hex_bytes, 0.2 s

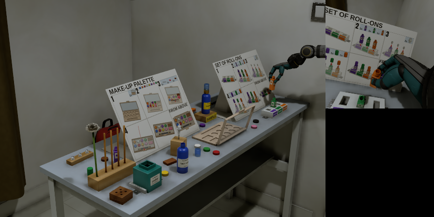R 558 580 2014, -44 86 -25, -53 -2 84, 16, tips 12 23 104, 17 51 105, 4 53 105. Base. Camera 739, 0 34 94, 100 0 0

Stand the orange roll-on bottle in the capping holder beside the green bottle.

69B76D8F18B2805684FC4800800800800800800800800800800800800
